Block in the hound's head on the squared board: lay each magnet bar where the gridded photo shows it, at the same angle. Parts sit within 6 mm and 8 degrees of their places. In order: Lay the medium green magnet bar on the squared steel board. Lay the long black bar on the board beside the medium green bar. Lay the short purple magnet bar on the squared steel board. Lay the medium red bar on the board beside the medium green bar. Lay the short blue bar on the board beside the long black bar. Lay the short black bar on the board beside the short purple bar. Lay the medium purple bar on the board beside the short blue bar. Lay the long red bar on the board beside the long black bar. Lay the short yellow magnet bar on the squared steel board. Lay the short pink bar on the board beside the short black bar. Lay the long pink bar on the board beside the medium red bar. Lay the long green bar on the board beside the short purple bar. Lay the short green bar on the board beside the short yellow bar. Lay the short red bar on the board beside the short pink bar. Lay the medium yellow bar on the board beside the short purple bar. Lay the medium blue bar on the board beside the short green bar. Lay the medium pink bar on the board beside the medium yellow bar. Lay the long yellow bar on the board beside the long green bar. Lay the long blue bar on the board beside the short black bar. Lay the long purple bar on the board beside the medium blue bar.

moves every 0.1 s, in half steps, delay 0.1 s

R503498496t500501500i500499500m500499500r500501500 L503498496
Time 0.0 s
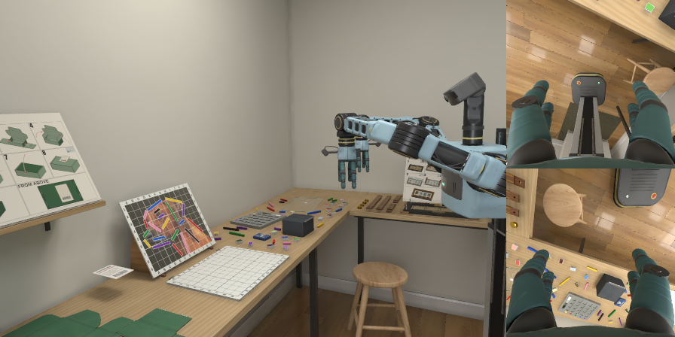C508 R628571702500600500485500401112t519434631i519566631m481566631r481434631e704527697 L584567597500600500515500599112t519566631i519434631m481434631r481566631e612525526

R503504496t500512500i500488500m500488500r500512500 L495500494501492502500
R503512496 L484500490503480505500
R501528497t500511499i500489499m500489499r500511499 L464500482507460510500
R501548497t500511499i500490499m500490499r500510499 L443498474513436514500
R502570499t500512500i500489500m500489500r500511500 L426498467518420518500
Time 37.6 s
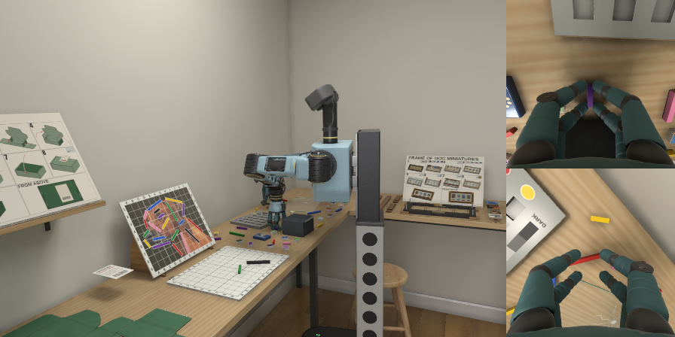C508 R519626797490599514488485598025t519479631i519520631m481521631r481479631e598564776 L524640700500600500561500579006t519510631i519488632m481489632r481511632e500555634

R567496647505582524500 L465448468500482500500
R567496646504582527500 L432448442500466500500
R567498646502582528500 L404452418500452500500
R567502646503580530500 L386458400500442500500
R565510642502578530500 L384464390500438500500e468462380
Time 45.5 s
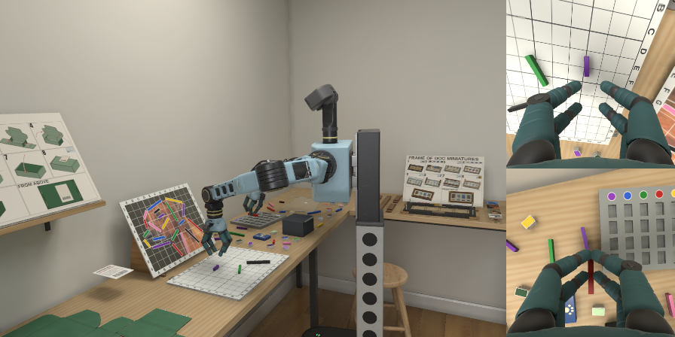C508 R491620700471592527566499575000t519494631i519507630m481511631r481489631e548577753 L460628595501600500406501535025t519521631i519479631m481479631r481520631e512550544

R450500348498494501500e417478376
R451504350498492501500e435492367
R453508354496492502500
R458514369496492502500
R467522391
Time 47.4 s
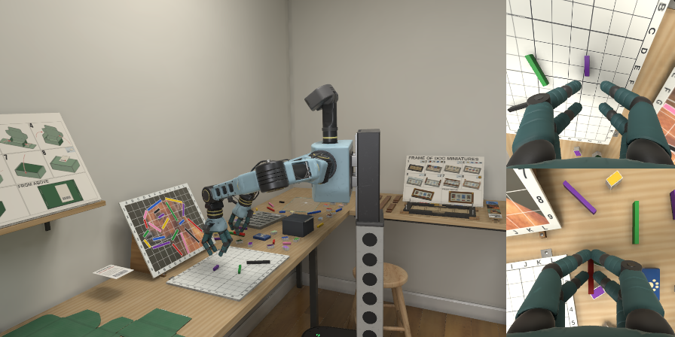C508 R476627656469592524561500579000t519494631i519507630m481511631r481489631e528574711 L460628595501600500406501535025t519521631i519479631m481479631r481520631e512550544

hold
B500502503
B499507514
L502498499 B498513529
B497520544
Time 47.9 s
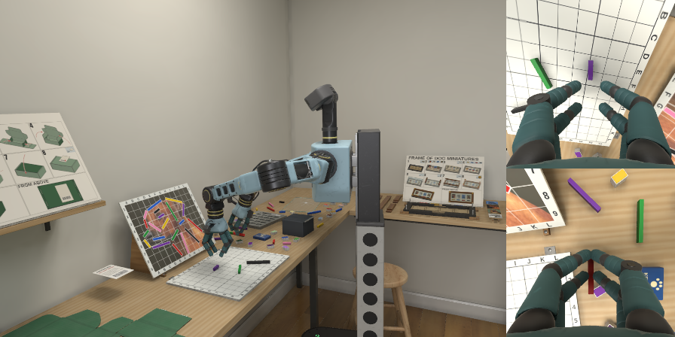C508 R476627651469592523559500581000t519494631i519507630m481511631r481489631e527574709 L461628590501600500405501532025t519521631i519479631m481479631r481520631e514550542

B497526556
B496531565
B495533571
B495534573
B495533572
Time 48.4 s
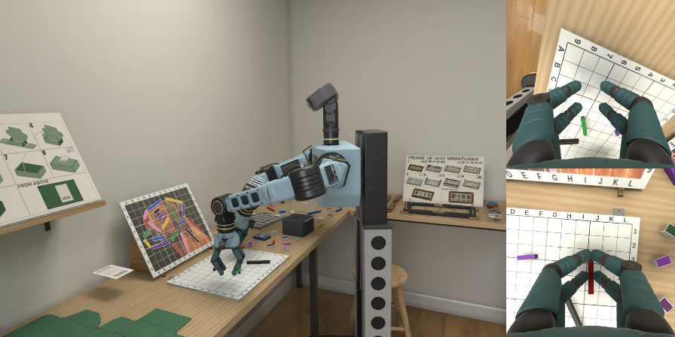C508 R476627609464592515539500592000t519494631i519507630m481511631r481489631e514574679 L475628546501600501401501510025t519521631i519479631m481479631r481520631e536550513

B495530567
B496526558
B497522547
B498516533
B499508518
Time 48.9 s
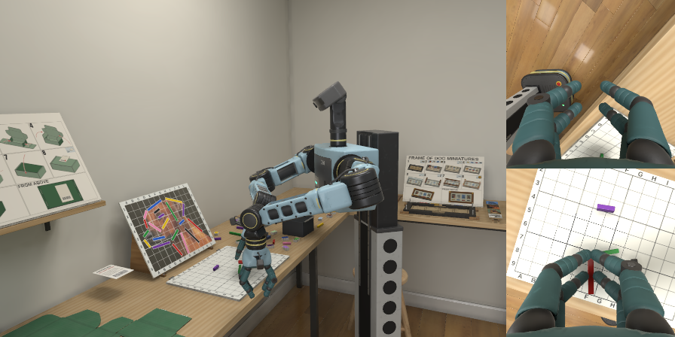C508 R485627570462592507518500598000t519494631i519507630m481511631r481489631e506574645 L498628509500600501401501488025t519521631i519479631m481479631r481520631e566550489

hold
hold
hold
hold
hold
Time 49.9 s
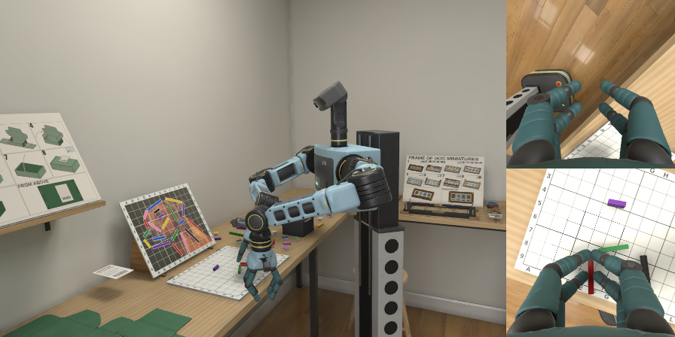C508 R486627568462592506517500599000t519494631i519507630m481511631r481489631e506574641 L500628507501600501401501487025t519521631i519479631m481479631r481520631e571550486

R508526507
R508534507
R505534506
R504528505
R501520502
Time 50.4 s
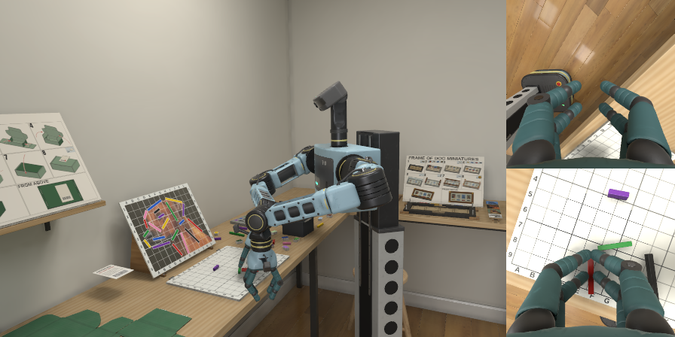C508 R487633568462592507517500599000t519494631i519507630m481511631r481489631e507576641 L500628506501600501401501487025t519521631i519479631m481479631r481520631e571550486

R501518502
R501516502
R501516502
hold
hold
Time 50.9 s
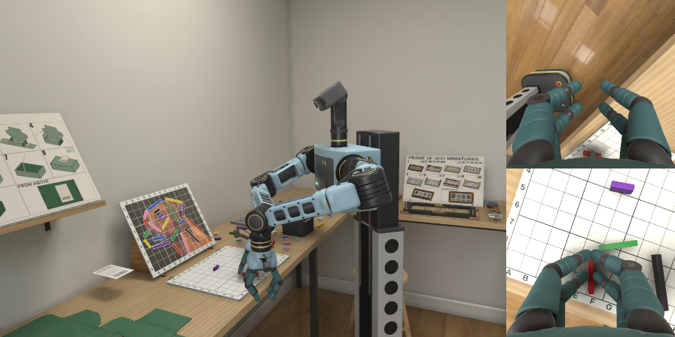C508 R487637568462592507517500599000t519494631i519507630m481511631r481490631e508578641 L501628506501600501401501487025t519521631i519479631m481479631r481520631e571550486

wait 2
Rt500500499i500498499m500496499r500504499
R504502503t500494500i500505500m500502500r500498500
R504500503t500487500i500512500m500507500r500492500
R504496503t500486501i500514501m500509501r500490501
R501484502i500510501m500510501r500490501
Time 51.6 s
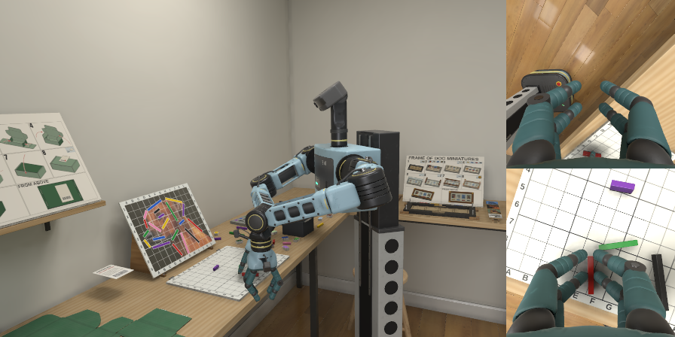C508 R487637568462592506517500599012t519485631i519514630m481514630r481486630e508578641 L500628506501600501401501487025t519521631i519479631m481479631r481520631e571550486

R501470506t500496500m500508500r500492500
R497456526i500501500m500503500r500497500
R492450553499500498500r500500499
R484452595500498496500m500499500r500501500
R478456633498498492500
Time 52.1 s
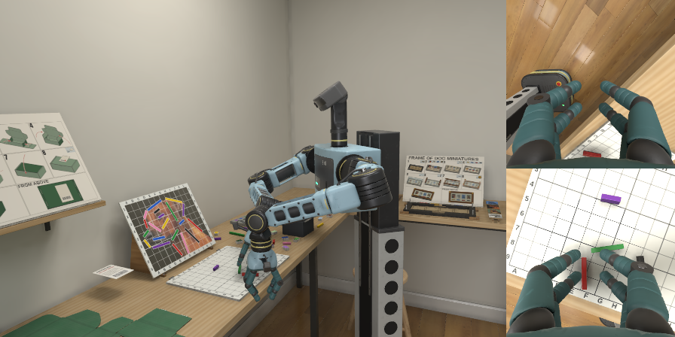C508 R487630573462592506516500599025t519479631i519520631m481522631r481479631e505576645 L501628506501600501401501487025t519521631i519479631m481479631r481520631e571550486

R478464660498498492500t500501500
R481472670500500491500e490494665
R487482669500500491500
R490490667502498490500
R495496667502498490500
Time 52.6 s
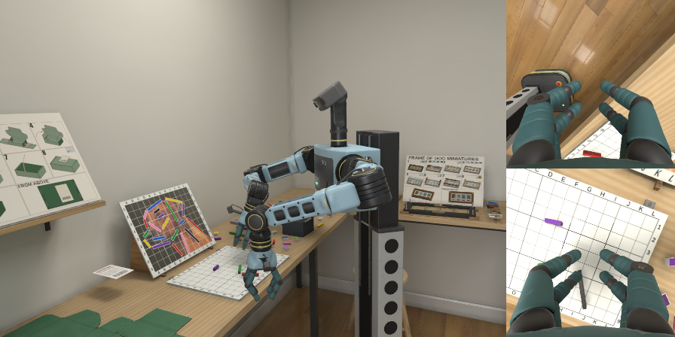C508 R482624606467594503515502599024t519480631i519520631m481521631r481479631e500574677 L500628507501600501401501487025t519521631i519479631m481479631r481520631e571550486

R499498667502498490500
R503498666500500491500
R507500666500500491500
R513500663500498491500
R516500661500498491500
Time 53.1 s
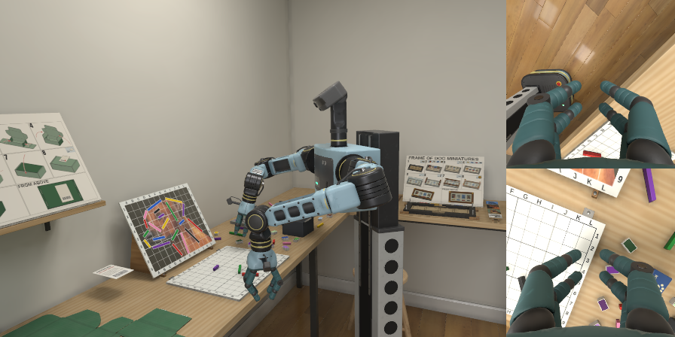C508 R482623641473596503514501599024t519480631i519520631m481521631r481479631e513569711 L500628507501600501401501487025t519521631i519479631m481479631r481520631e571550486

R523500660500498491500
R526500659502498490500
R530498657500498491500
R533498655500498491500
R537498653500500491500
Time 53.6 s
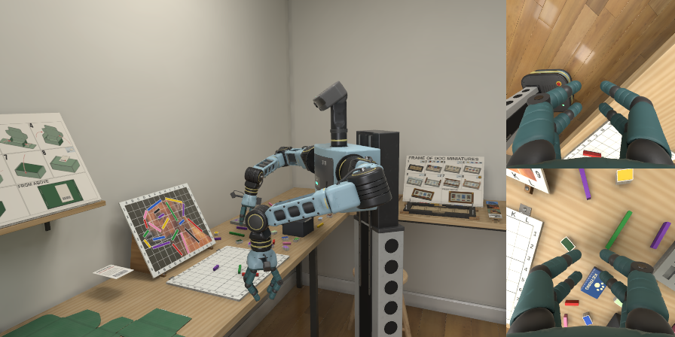C508 R487624674479598501512501599024t519480631i519520631m481521631r481479631e540558733 L501628507501600501401501487025t519521631i519479631m481479631r481520631e571550486

R543498652500500491500e624446517
R547498651500498491500e619452506
R551498651500498491500e612460497
R557500648501498493500
R560500646501498493500
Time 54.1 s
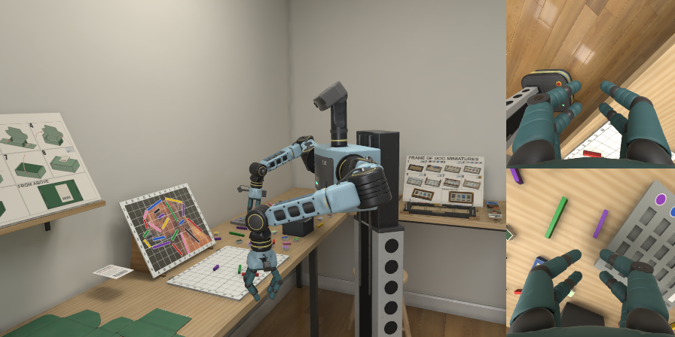C508 R496623707485599500510501599024t519480631i519520631m481521631r481479631e568546737 L501628507501600501401501487025t519521631i519479631m481479631r481520631e571550486

R565498646500498491500
R568498645502498490500e563480483
R573500645502498490500e552484483
R576500643500498491500e544490485
R583504642500498491500e536496487 L502500499
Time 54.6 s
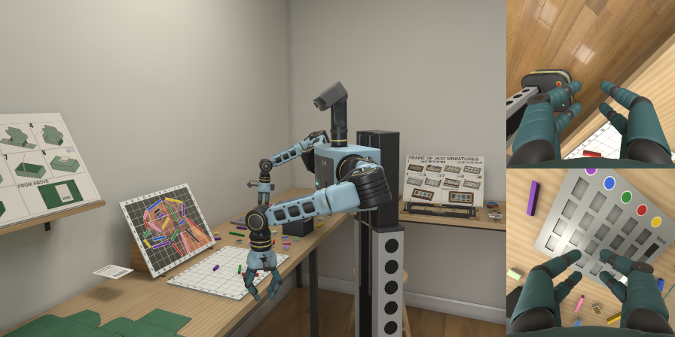C508 R510624738491600500509501600024t519480631i519520631m481521631r481479631e584540734 L500628507501600501401501487025t519521631i519479631m481479631r481520631e570550486

R586508640500498491500e527504491
R592516638502498490500e518510496
R592524633503498492500
R585536619503498492500
R572544598501498493500
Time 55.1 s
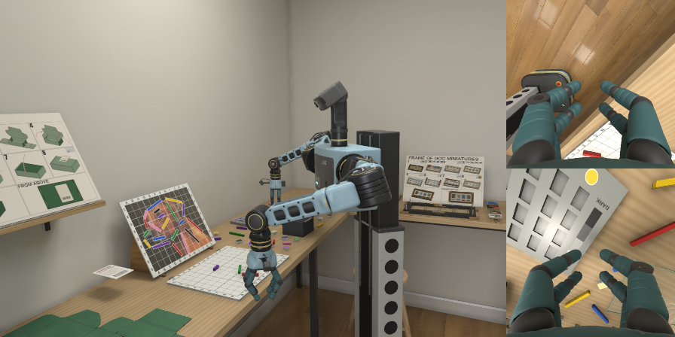C508 R528627768497600499508501600024t519480631i519520631m481521631r481479631e590541732 L500628507501600501401501487025t519521631i519479631m481479631r481520631e570550486

R550550567
R529550537
R514536515
hold
R502506499
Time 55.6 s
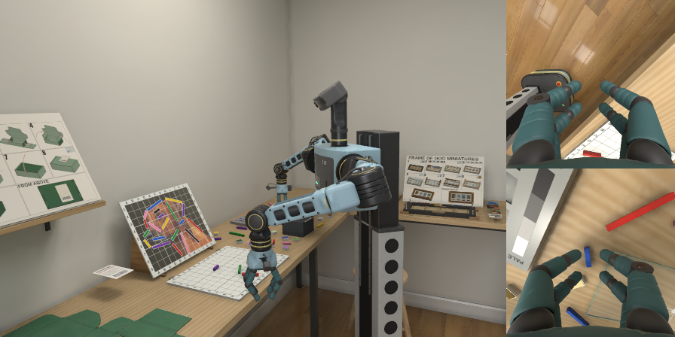C508 R537636780500600499507501600024t519480631i519520631m481521631r481479631e587545734 L500628507501600501401501487025t519521631i519479631m481479631r481520631e570550486

hold
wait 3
R502498499
R501498497
hold
hold
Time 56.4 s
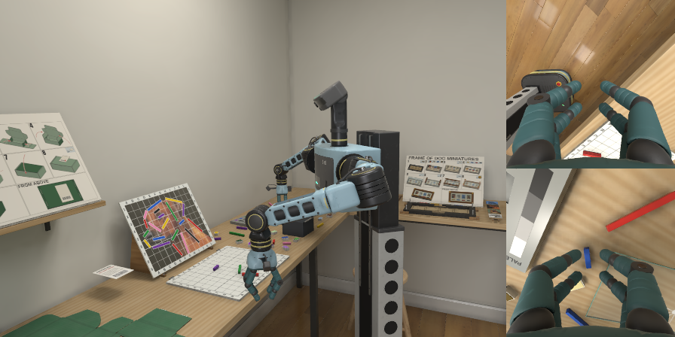C508 R537637779500600499507501600024t519480631i519520631m481521631r481479631e587545734 L500628507501600501401501487025t519521631i519479631m481479631r481520631e570550486

hold
R502512495500490500500t500504500i500495500m500495500r500505500
R502522490502480499500
R500528491t500504500i500495500m500495500r500505500
R502522495t500504500i500495500m500495500r500505500
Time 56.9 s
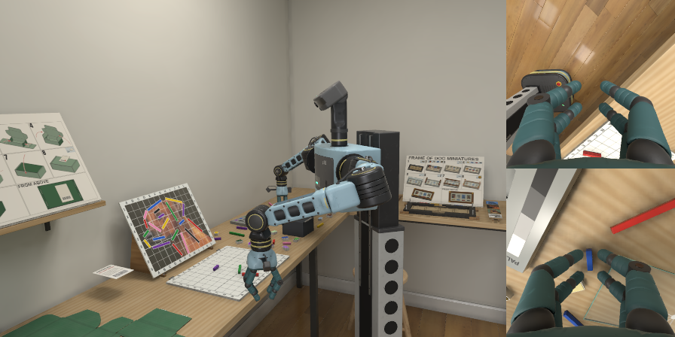C508 R537639778500600500501500600017t519483631i519516631m481517631r481483631e586546734 L500628507501600501401501487025t519521631i519479631m481479631r481520631e570550486

R501512497501496502500t500504500i500495500m500495500r500505500
Rt500504500i500495500m500495500r500505500
Rt500504500i500495500m500495500r500505500
R502500499t500504500i500495500m500495500r500505500
R502486499t500499500i500499500m500497500r500502500
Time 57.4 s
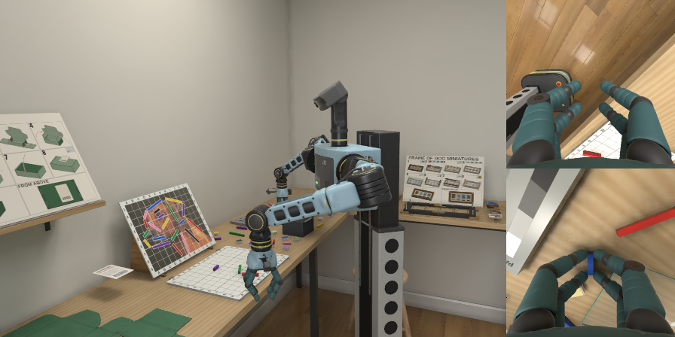C508 R537641778500600501498499600007t519488631i519511631m481511631r481489631e586546734 L501628507501600501401501487025t519521631i519479631m481479631r481520631e570550486

R501470497t500503499i500494498m500495498r500505498e513496496
R493454481500496500500t500504498i500492496m500493496r500507496
R482444460500492500500i500494497m500494497r500505497
R465444424500484500500
R451446390500476500500i500494498r500506498
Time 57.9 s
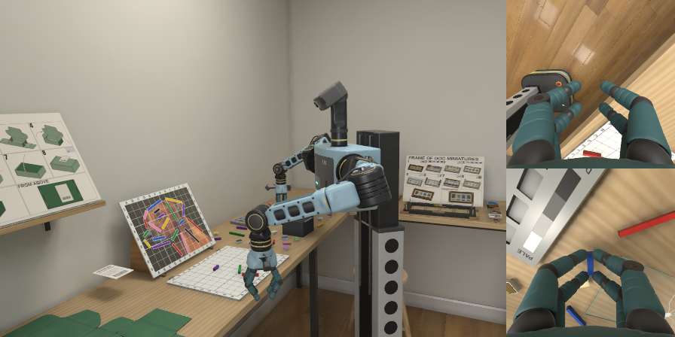C508 R535634774500600501495499600005t519489631i519510631m481510631r481489631e589544733 L501628507501600501401501487025t519521631i519479631m481479631r481520631e570550486

R440454367497470499500t500504498i500492497m500493497r500507497e511474490
R437460357497468499500t500505498e500482496
R438470355497470499500e492492502
R440478354498470501500e481498507
R441488353498470501500e467504514
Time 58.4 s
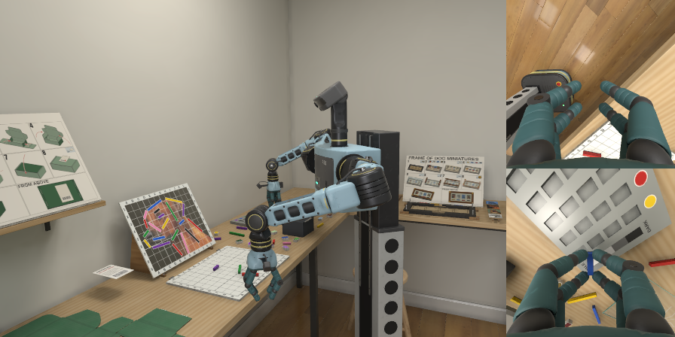C508 R522625746500600501474499597005t519489630i519510631m481510631r481490630e591538731 L500628507501600501401501487025t519521631i519479631m481479631r481520631e570550486

R443494352498468501500e452512519
R445498351498468501500e440518523
R448500352498468501500e425526523
R450500351498468501500e409534522
R451500350498468501500e396542520
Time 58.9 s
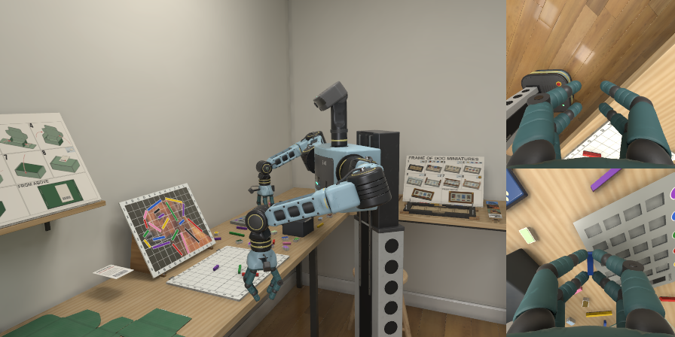C508 R510624715500600501453499588005t519489630i519510631m481510631r481490630e580541735 L500628507501600501401501487025t519521631i519479631m481479631r481520631e570550486

R451500350498470501500
R454500351498470501500
R456498350498470501500
R458498349498468501500
R459498348498468501500
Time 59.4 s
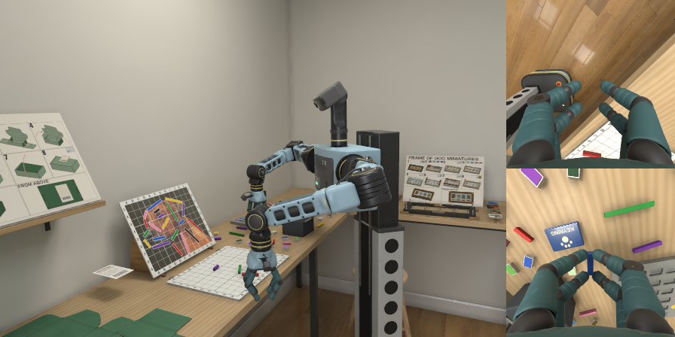C508 R499624683500600501434499575005t519489630i519510631m481510631r481490630e554552737 L500628507501600501401501487025t519521631i519479631m481479631r481520631e571550486

R461498348498468501500
R461498348498470501500e359554417
R464500348498470501500
R466498348498470501500
R467500347498468501500
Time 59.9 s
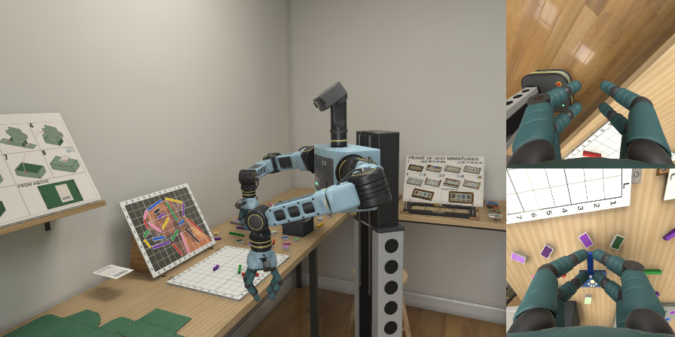C508 R491624650500600501418500558005t519489630i519510631m481510631r481490630e523565722 L500628507501600501401501487025t519521631i519479631m481479631r481520631e571550486

R470502348498468501500
R472506347498468501500
R475512348496470502500
R475520352496470502500
R480530372498474501500
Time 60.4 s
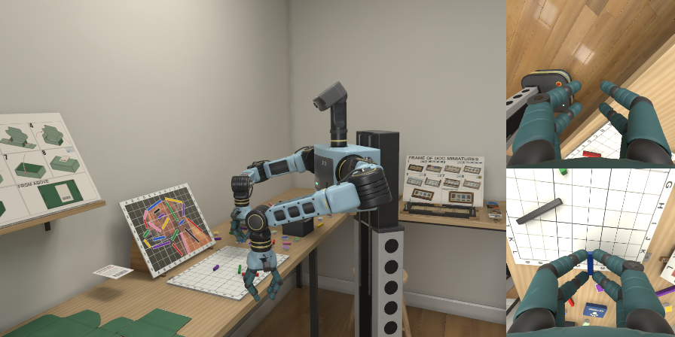C508 R484625617501600501407500538005t519489630i519510631m481510631r481490630e504571694 L500628506501600501401501487025t519521631i519479631m481479631r481520631e571550486

R484538394499478503500
R490544429497486504500
R494548461497490504500
R497548486
R497542499498498501500
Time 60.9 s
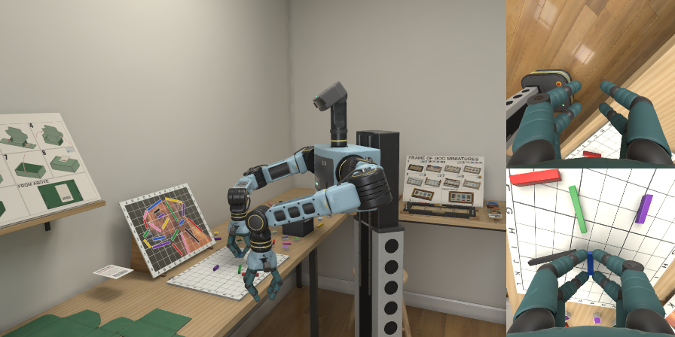C508 R482634598500600501403500525005t519489630i519510631m481510631r481490630e500574673 L501628506501600501401501487025t519521631i519479631m481479631r481520631e571550486

R499532503t500504499i500493497m500494498r500505499
R500524504t500503499i500494497m500496498r500504499
hold
hold
Rm500495498r500505498
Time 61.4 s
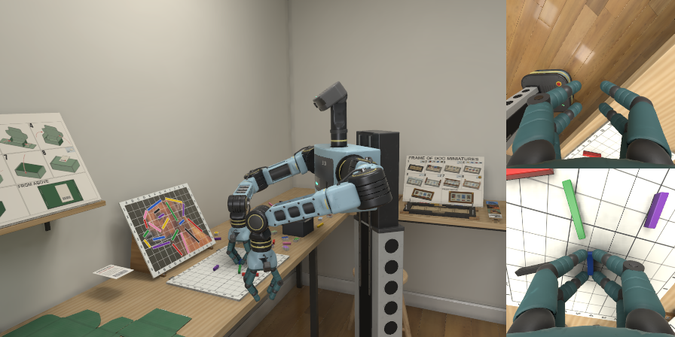C508 R481639598500600500403500525005t519489631i519510631m481510631r481490631e501577672 L501628506501600501401501487025t519521631i519479631m481479631r481520631e571550486

Rt500504499i500492497m500494498r500506498
Rm500493498
hold
Rt500502499i500496499m500497499r500503499
R501500502t500500499i500501500m500501500r500500499
Rt500498500i500502500m500503500r500498500
R501498502t500496500i500505500m500505500r500496500
R502490504t500492500i500510500m500510500r500491500
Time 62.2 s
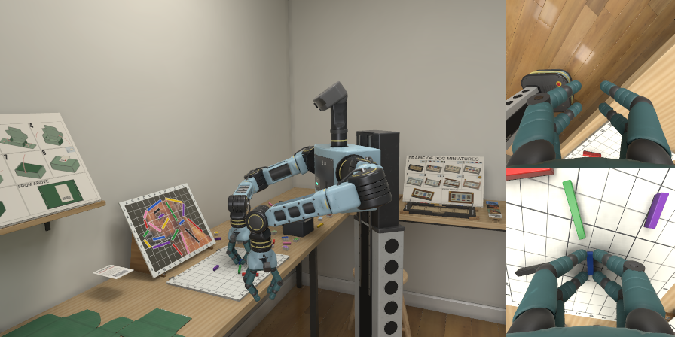C508 R481639598500600500403500525007t519488630i519511631m481511631r481488631e501577672 L501628506501600501401501487025t519521631i519479631m481479631r481520631e571550486

R502476504t500491500i500510500m500509500r500491500
R506460513t500495500i500506500m500506500r500494500
R510448529
R515448539
R515456539
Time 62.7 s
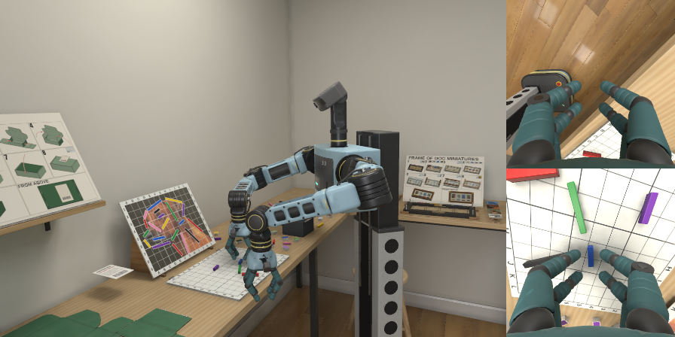C508 R482634600500600500403500525025t519479631i519520631m481520631r481480631e500575675 L500628506501600501401501487025t519521631i519479631m481479631r481520631e571550486

R510472531
R506484517
hold
hold
hold
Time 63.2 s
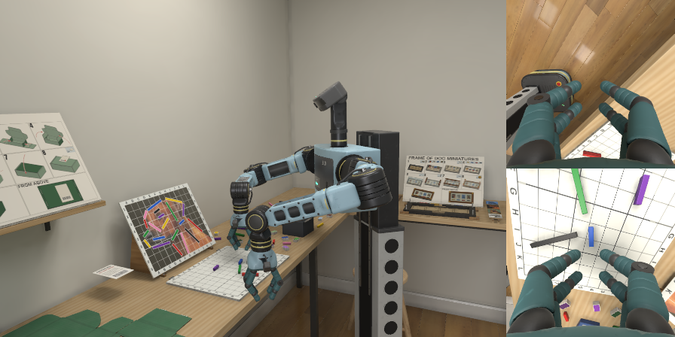C508 R484628605500600500403500525025t519479631i519520631m481521631r481480631e500572680 L500628506501600501401501487025t519521631i519479631m481479631r481520631e571550486

hold
hold
R502500504
R503500505
hold
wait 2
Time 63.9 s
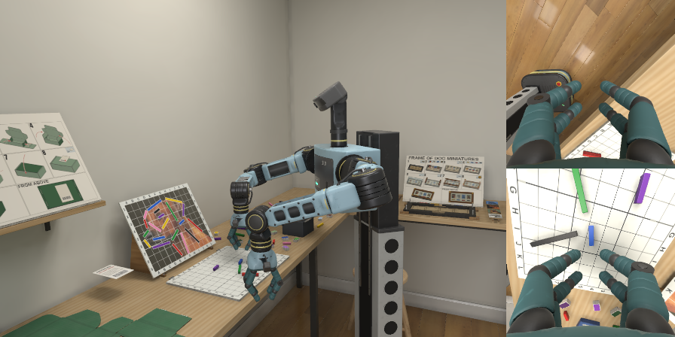C508 R484628606500600500403500525025t519479631i519520631m481521631r481480631e500572681 L500628506501600501401501487025t519521631i519479631m481479631r481520631e571550486

B500499499
B503496492
B509489479
B515481463
B520474449
B524468438
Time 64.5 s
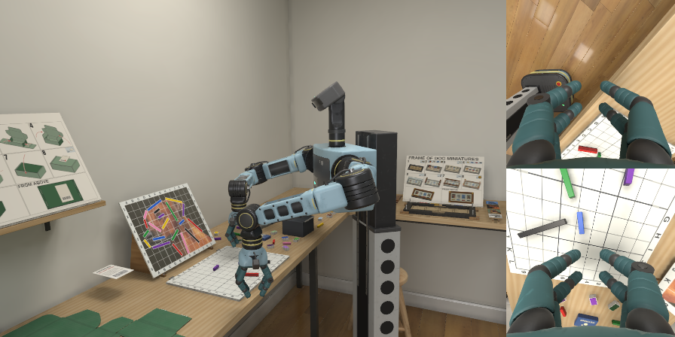C508 R480627615499600501405499531025t519479631i519520631m481521631r481480631e500572690 L491628515500600501400500492025t519521631i519479631m481479631r481520631e559550491

B527464431
B528462428
B528462428
B526464432
B523468439
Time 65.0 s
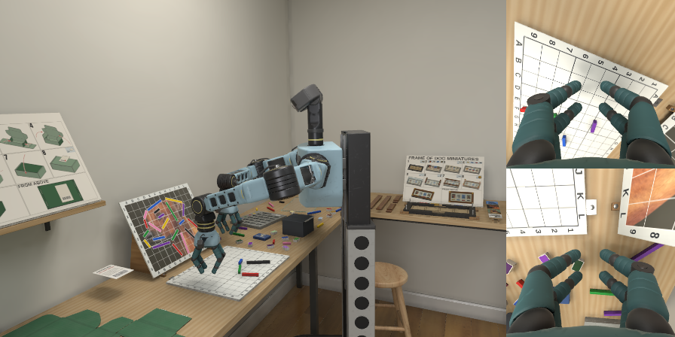C508 R467628661500600500415500553025t519479631i519520631m481521631r481480631e506572728 L453628561501600501402501517025t519521631i519479631m481479631r481520631e514550521

B519474450
B514481463
B509489478
hold
hold
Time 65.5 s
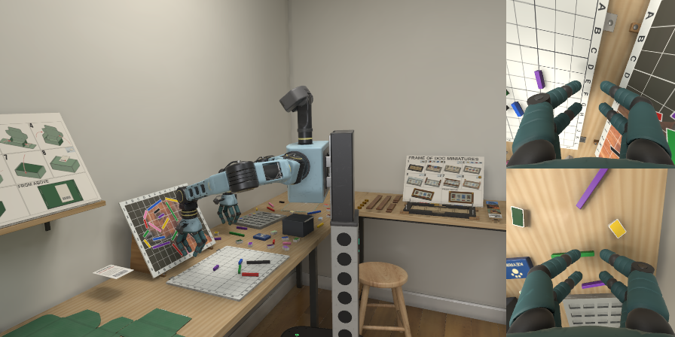C508 R466628693500600500425500567025t519479631i519520631m481521631r481480631e515572752 L435628597501600500406501534025t519521631i519479631m481479631r481520631e489550546

hold
hold
hold
R511492522500506500500 L512490521500508500500
R525482541500512500500 L528484540500518500500
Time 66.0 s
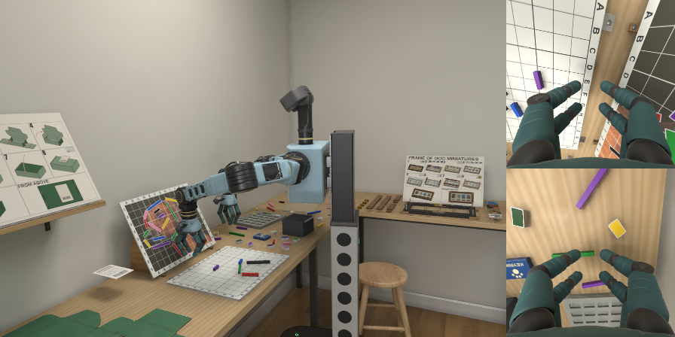C508 R466628692500600500426500567025t519479631i519520631m481521631r481480631e515572751 L435628596501600500406501534025t519521631i519479631m481479631r481520631e488550546

R545478578500524500500 L552482575500536500500
R562482612500532500500 L572486607500552500500
R572490634500540500500 L583492629500562500500
R576496643500542500500 L585496637500564500500e443480566
R578500642499544498500 L582500640500566500500
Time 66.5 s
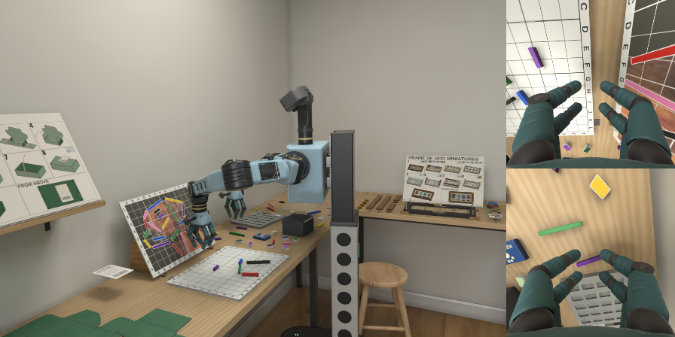C508 R475624709499600500438499579025t519479631i519520631m481521631r481479631e528570765 L445625613501600500418501558025t519521631i519479631m481479631r481520631e484549550

R578500642499544498500 L577500640500566500500
R578500642501544497500 L573498645502566499500
R578500642501544497500 L571500646502566499500
R578500642502544499500 L565500646502566499500e450494638
R578500642502544499500 L563500647502566499500
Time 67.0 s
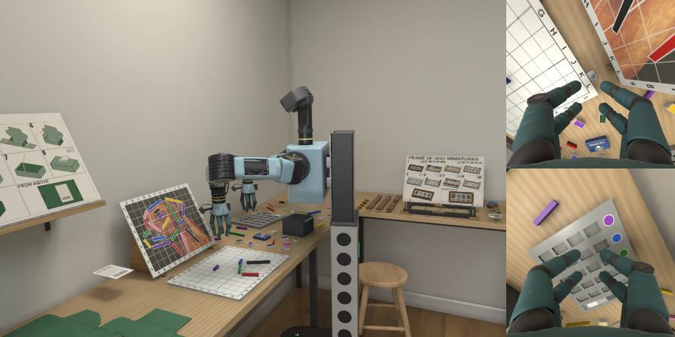C508 R491624740500600500466500594025t519479631i519520631m481521631r481479631e557565778 L461625643500600499455501589025t519521631i519479631m481479631r481520631e470545572

R578498642502544499500 L558498650502566499500
R577498640502542499500 L554500652503566501500
R577498638502542499500 L549500654504566500500
R577498638502542499500 L544504654504566500500
R577498638502544499500 L540510654504566500500
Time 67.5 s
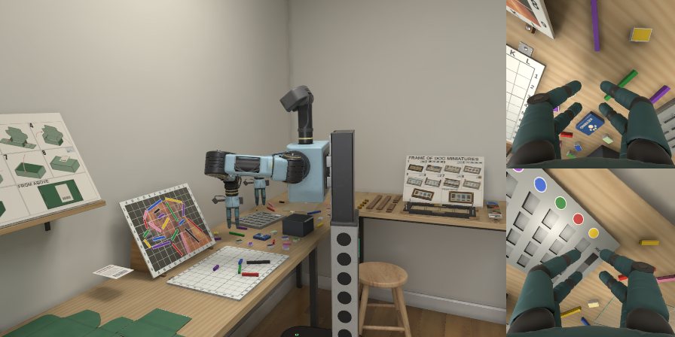C508 R507625770500600500498500600025t519479631i519520631m481521631r481479631e582555778 L473626675500600498502502600025t519521631i519479631m481479631r481520631e465547604

R577498638502544499500 L536516652503564501500
R577498638500544500500e534486488 L531526636503558501500
R577498638500542500500e522494491 L525534615503548501500
R577500638502542499500e513502496 L515542577504532500500
R576502637502542499500 L507544546503518501500
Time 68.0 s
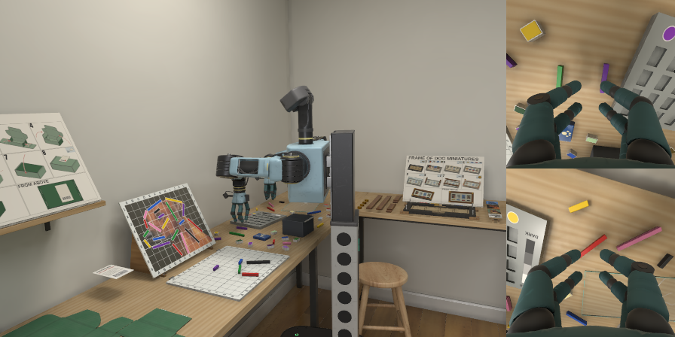C508 R523625801500600499530501595025t519479631i519520631m481521631r481479631e592550775 L480630706500600498545501589025t519521631i519479631m481479631r481520631e473555633

R576510637502544499500 L502532517503508501500
R573520631502542499500 L500516504
R564530618504536498500 L500504500
R554538596504530500500
R536544565504520500500
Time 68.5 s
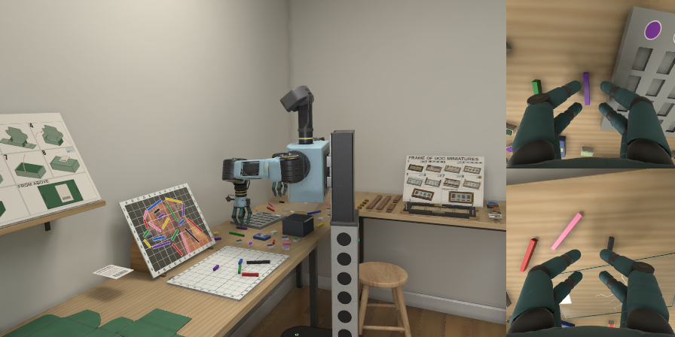C508 R538628830500600498558501582025t519479631i519520631m481521631r481479631e589552776 L481636712500600499552501585025t519521631i519479631m481479631r481520631e477559638

R520546537504512498500
R509534513
R502518504502502499500
hold
hold
